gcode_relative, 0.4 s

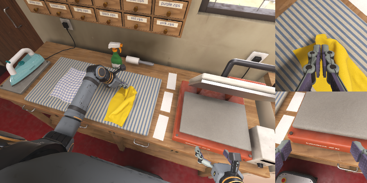R 325 -238 969, 77 17 -61, 19 -98 -4, 106. L 559 223 941, 42 -40 -82, -69 -73 0, 2. Camera 120 20 1589, 54 16 -83, 28 -96 0

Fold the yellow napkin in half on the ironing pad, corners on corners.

T2 G91 G1 X-3.5 Y-54.2 Z3.7 A-0.2 B-0.1 C-5.5 S5.2
